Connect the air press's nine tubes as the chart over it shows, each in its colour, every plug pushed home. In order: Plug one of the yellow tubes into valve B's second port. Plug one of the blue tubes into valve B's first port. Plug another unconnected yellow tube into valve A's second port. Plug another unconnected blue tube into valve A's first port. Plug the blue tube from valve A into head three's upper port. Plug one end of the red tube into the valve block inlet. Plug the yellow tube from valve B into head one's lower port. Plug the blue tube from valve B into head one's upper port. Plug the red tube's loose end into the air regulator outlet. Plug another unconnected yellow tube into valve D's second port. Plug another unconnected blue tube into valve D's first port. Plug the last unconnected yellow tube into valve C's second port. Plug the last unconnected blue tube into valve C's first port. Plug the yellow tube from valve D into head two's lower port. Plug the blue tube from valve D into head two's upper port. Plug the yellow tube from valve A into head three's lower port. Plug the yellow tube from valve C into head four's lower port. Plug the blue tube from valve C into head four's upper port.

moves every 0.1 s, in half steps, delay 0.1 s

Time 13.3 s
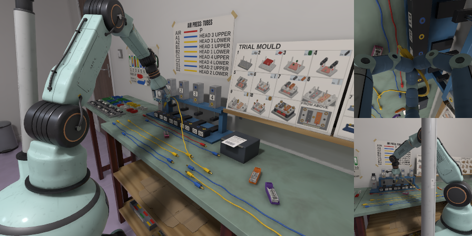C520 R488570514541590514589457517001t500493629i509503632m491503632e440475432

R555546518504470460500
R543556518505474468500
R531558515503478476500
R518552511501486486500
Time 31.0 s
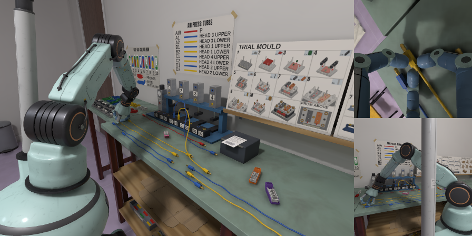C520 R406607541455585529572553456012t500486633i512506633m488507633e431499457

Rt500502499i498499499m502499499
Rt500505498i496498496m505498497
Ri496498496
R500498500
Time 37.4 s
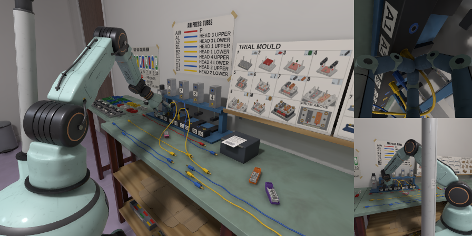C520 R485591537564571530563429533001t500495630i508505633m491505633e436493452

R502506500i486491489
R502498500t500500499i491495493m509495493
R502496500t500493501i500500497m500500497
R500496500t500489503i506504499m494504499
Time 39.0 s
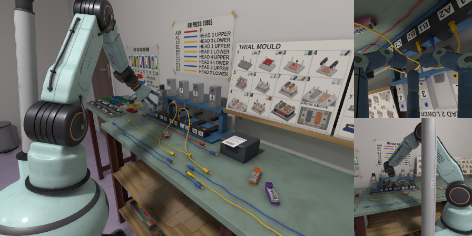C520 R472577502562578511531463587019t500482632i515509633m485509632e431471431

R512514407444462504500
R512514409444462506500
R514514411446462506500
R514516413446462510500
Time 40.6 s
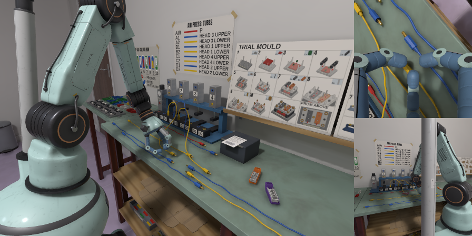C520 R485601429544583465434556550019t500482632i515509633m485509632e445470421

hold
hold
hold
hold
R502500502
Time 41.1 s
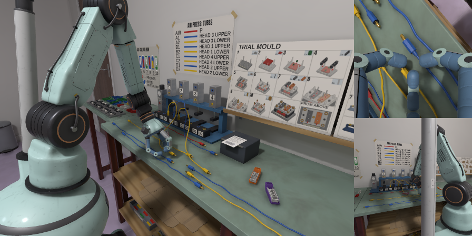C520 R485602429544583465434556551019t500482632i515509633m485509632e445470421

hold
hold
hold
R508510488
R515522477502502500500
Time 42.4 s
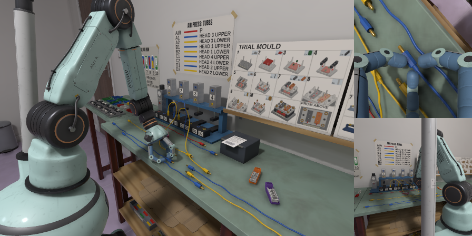C520 R488607425544583466435555552018t500482632i515507631m485508632e450473423

Ri497499501m504498500
Rt500499500i496499501
R502504500i496499501m500501500
Ri496499501
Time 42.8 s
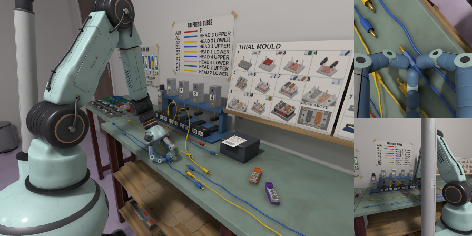C520 R488607425544583466435556552011t500485632i511505632m488506632e450473423

Ri500501500m501500500
Rt500503499i495499497m506497497
R502500500t500504498i494498496m507497496
R502494500t500503499i496499498m505498498
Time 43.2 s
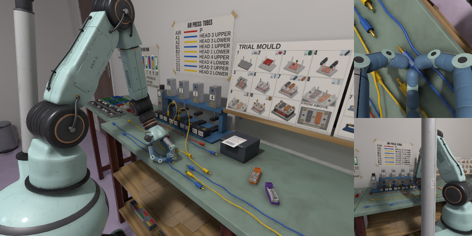C520 R488607425544583466435556552010t500485632i511505632m489506632e450473423

R502482500t500503499i495498497m505498497
R500464500i495498497m505498497
R500464500t500502499i494498496m506498496
R500482500t500502499i493497496m506497496
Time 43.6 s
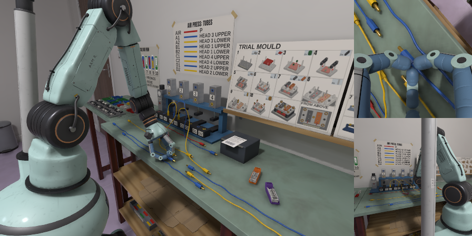C520 R488602425544583466435556552006t500488631i509504631m490504631e447469418

Rt500503498i492497495m508497495
Rt500504499i492496495
Rt500504498i491496494m509496494
Rt500504499i490496494m510496494
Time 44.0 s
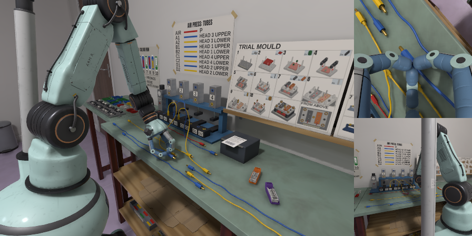C520 R488601425544583466435556552002t500491629i509503631m491503631e446469418

R500498500i489496493m511496493
R498480502500502498500t500504498i488495492m512496492
R496456506502502498500t500505498i487495491m513495491
R489434520508506496500t500505497i487495490
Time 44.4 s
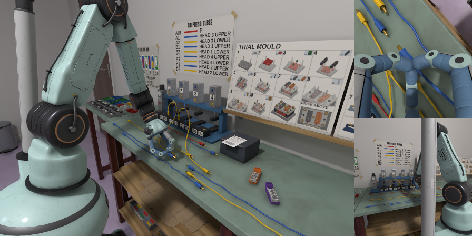C520 R488598425544583466436556552002t500492629i509503632m491503632e444466415

R479418537516514491500t500505497i486494490m514495490
R464424561523520487500
R451438586529524485500
R444460602535526485500
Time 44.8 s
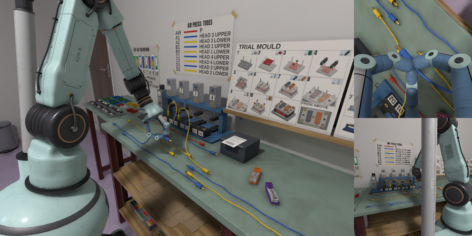C520 R482582435547584472447552567001t500492630i508503633m491503633e434460405

R440478609541530484500
R440492607543532486500
R442502604546534488500
R448504604548534490500
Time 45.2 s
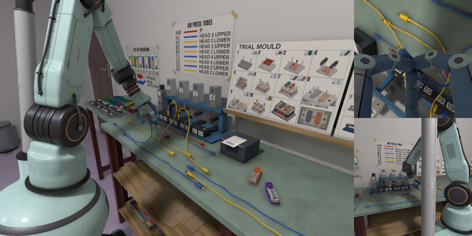C520 R470577459552584486470533589001t500492630i508503633m491503633e431461411

R452502608552534492500
R460500610552534494500
R468496607552532498500
R478492611554532502500
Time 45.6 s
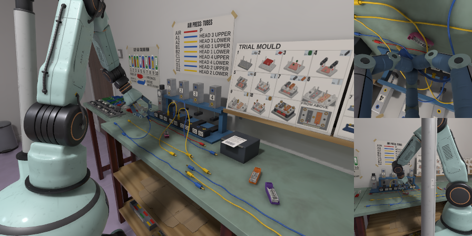C520 R459577485556583505499494600001t500492630i508503633m491503633e429465420

R491488612554532504500
R505482614552532506500
R519476613552530508500
R535476615552530510500
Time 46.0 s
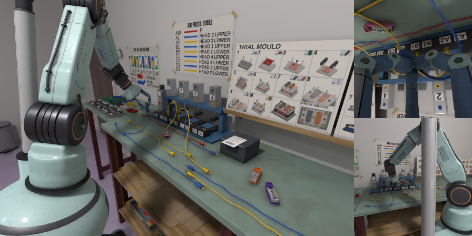C520 R460572510556579523524457587001t500492630i508503633m491503633e428469428

R545480614551528512500
R553498610545524514500
R556520606543522514500
R552544586535518513500
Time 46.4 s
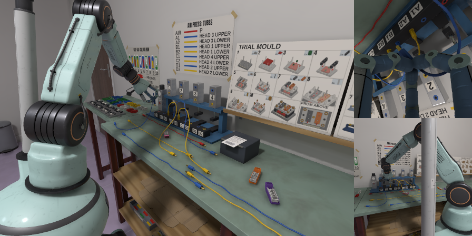C520 R469570532555576536543438565001t500492630i508503633m491503633e432478439

R542560560526512509500
R532560539520508507500
R523552523514506505500
R512534510
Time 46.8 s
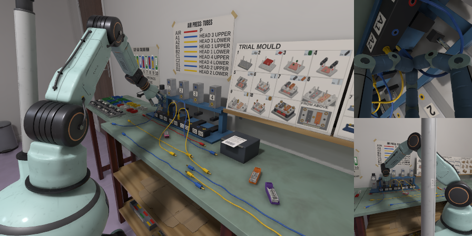C520 R477581544553572544553431549001t500492630i508503633m491503633e435487447

R506516502
hold
R500502500
hold
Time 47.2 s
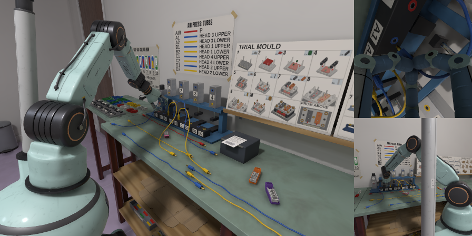C520 R478584545553572545554430547001t500492630i508503633m491503633e436488448

hold
hold
hold
hold
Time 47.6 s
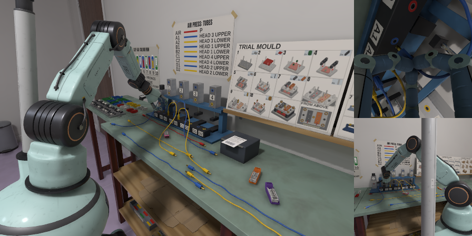C520 R478584545553572545554430547001t500492630i508503633m491503633e436488448

hold
hold
R500502500502500500500
R500506502504500498500
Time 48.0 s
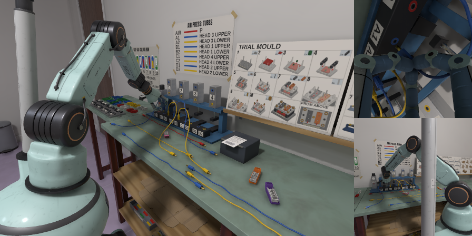C520 R478584545553572545554430547001t500492630i508503633m491503633e436488448

R500510502504500498500
R500512502504500498500
R500510502504500498500
R500510500
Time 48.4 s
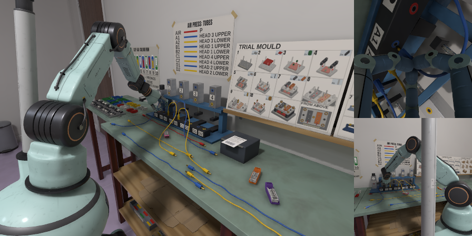C520 R478586546555569547553428545001t500492630i508503633m491503633e436490449

R500510500
R500510500
R500510500
R500512500
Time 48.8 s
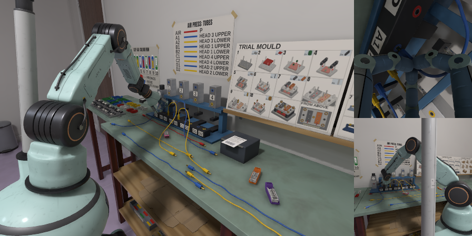C520 R478588546555569547553427545001t500492630i508503633m491503633e436491450

R500514500t500506497m514494490
R500514500
R500516500
R500518500m514493489
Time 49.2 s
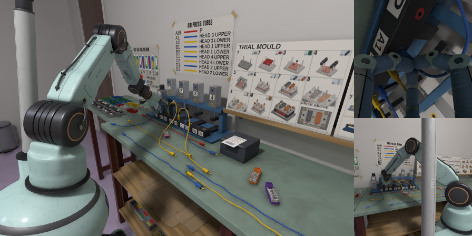C520 R478589546555569548552427544001t500493630i508504633m491504633e436491451

R500520500i485493489
R500524500
hold
hold
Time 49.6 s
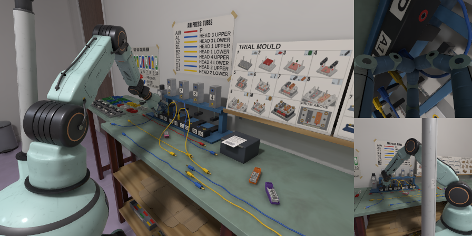C520 R478591546555568548552427544001t500494629i508504633m491505633e436492451

hold
R500506502i486492489
R500500500t500499499i492496493m508496493
R500498500t500493502i501501498m499501498
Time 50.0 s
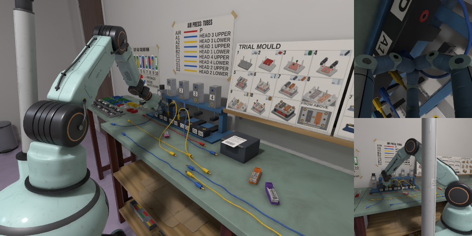C520 R478591546555569547553428545001t500493630i508504633m491504633e436492451

R500496500t500489503i507505500m494505500
R498492500t500490503i507506500m493506500
R496488498t500492503
R486478489t500498501m498501501
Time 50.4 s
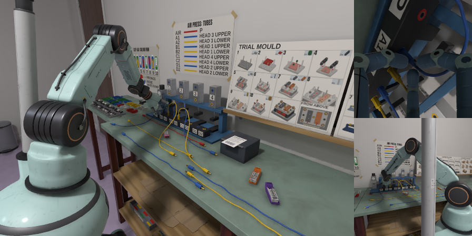C520 R478589545555569547553428545020t500481633i515509632m485509632e436491450

R473466475i501500500
R463450465496510508500t500502499
R454444462491522520500
R445454466489528528500
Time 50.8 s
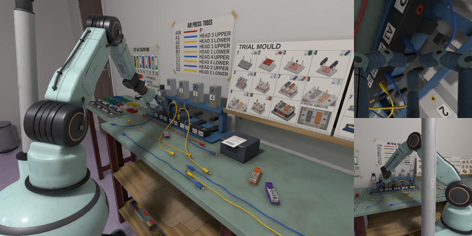C520 R470579538553574541561433542019t500482633i515509632m485509633e432482443

R437470471487532535500
R429488475486538543500
R421502479486540549500
R421512481486540553500
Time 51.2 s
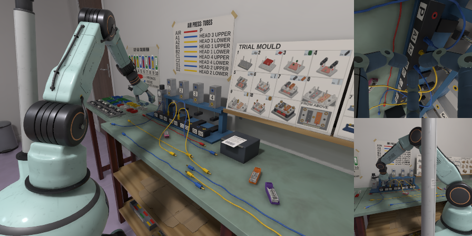C520 R455576532537590522587458527019t500483632i516509632m485509633e429480442

R425518483486538555500
R427520487490538556500
R431522487494538556500
R431526487496538558500
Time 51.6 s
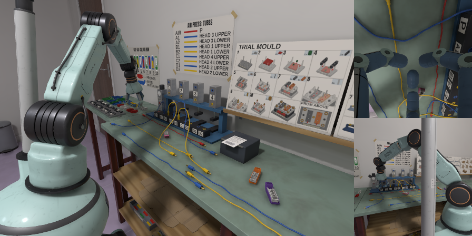C520 R437581528502599510600498501019t500483632i516509632m485509633e431482444

R431530487498536558500
R427538487500536558500
R425546489504536556500
R428556495508536550500
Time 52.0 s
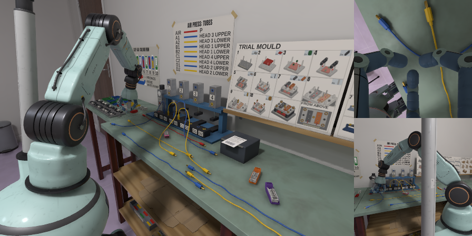C520 R420589525465592515589538475019t500483632i516509632m485509633e434484445

R436560499508530542500
R452558502505520530500
R472550505505512516500
R486530503502506506500
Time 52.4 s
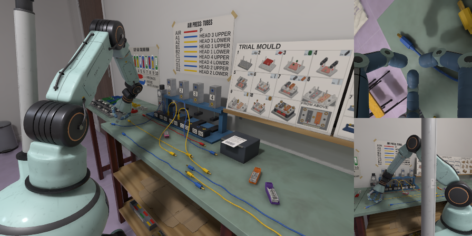C520 R409600526449582525574557464019t500483632i516509632m485509633e436489449

hold
hold
hold
R484510511500502502500
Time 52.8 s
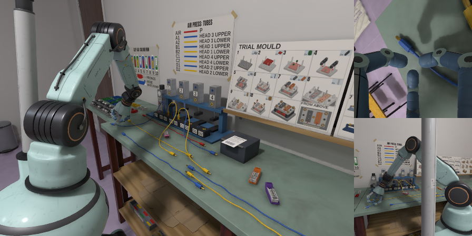C520 R409602526449582526573558464019t500483632i516509632m485509633e435489449

R469520519
R471522517500502500500
R480520511
R490514506
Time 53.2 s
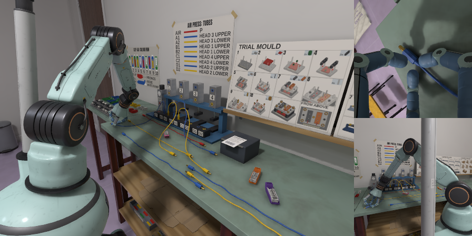C520 R403606530449581527572558462019t500483632i516509632m485509633e433493453

R498510502
R500506500
Ri500501501
Rt500504500i496499501m505498500
hold
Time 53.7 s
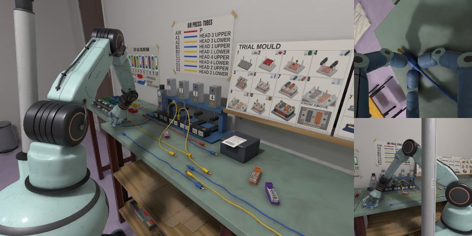C520 R403607530449582527572558463018t500483632i515508632m485508633e433494453

Rt500504500i496499500m505498499
Rt500504500i495498500m505498499
Rt500499500i495498500m501500499
Rt500499500i499500500m501499499
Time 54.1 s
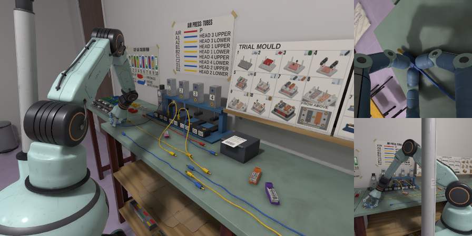C520 R403607530449581527572558463010t500487633i511506633m489506634e433494453

Rt500503498i495498496m506497496
hold
hold
R500498498
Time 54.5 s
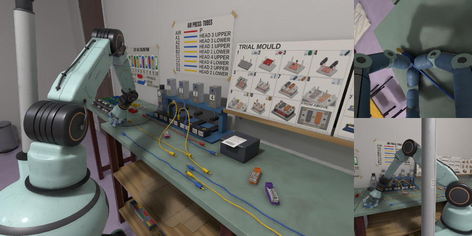C520 R403607530449581527572558463008t500488631i510505632m490506633e433494454

R498490500
R500474500i496498497
R500460500i495498496
R500472500t500502500i494497496m505498497
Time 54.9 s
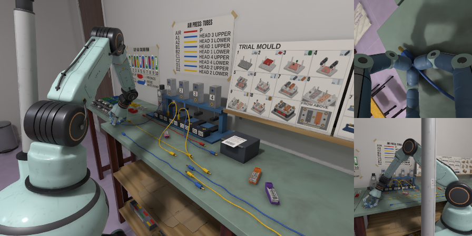C520 R403602530449581527572558463005t500489631i510505632m491505632e433491451

R500490500t500503499i493497496m507497496
Rt500504498i492497495m508496495
Rt500504497i491496494m509496494
Rt500505497m510495493
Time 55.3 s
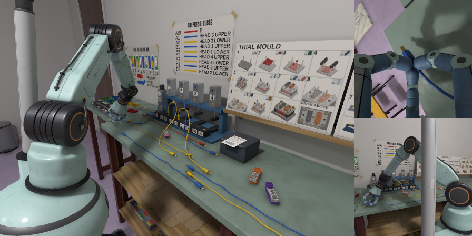C520 R403601530449581527572558463003t500491630i509504632m491504632e432490451

Ri490496494m510496493
R500494500t500504498i489496492m511496492
R502472498500502500500i488495492m512495492
R506444492498506502500t500505498i488495491m513495491
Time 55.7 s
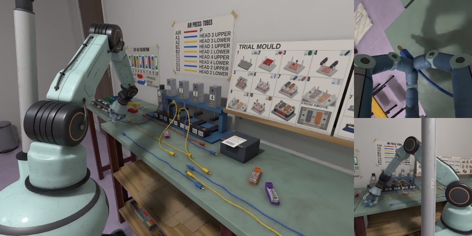C520 R403599530449581527572558462002t500492629i509503632m491503632e432489449

R517420479496514508500t500506497i487494490m513494490
R531408463494524512500
R548410440495532516500m514494490
R561420423493540520500
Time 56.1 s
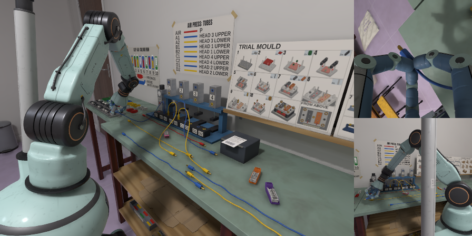C520 R408582524447579532562562451001t500493630i509503632m491503633e435475435

R570438411493546522500
R576456403493548524500
R580470401493550526500
R582478403493554528500i486494490m514494489
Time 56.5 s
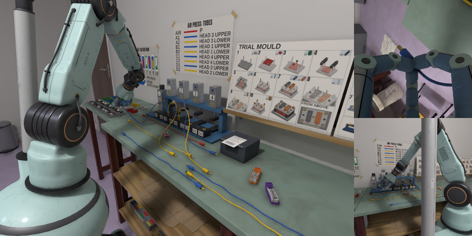C520 R423569504448571548529567432001t500493630i509503632m492503633e438463413

R582484407495554530500
R587484412497556530500t500506496
R593480426499554530500
R602478438501556532500
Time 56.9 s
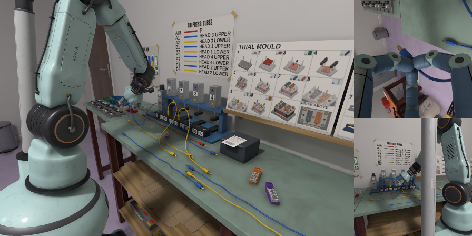C520 R442564484457561567483568428001t500493630i509503633m492503633e436459399

R607476462503554530500
R613472483503554530500
R617468511505554530500
R614468535509554528500
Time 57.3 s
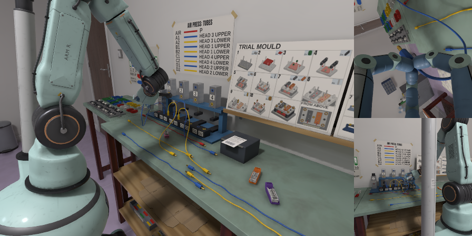C520 R466558478475551583442560446001t500493630i509503633m492503633e438459397

R612470553511552528500
R609474562511550526500
R609480570513546521500
R605486572513542519500
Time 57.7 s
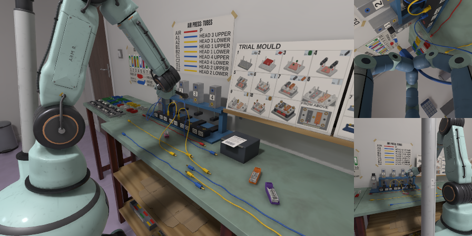C520 R491551490499541591416549477001t500493630i509503633m492503633e445462402

R593494566511534516500
R580502559508526510500
R560506546506518506500
R543508534504512504500
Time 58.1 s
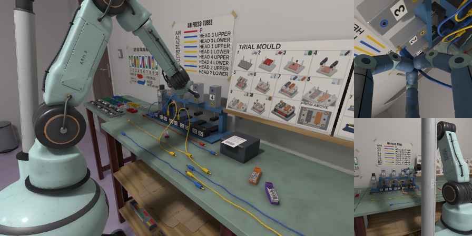C520 R510550503515535593408540499001t500493630i509503633m492503633e453468409

R523506519502508502500
R506502506
hold
hold
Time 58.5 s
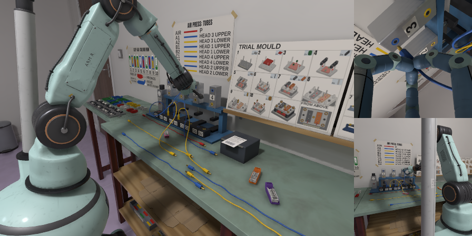C520 R514550507518534592408539504001t500493630i509503633m492503633e455469411

hold
hold
hold
hold
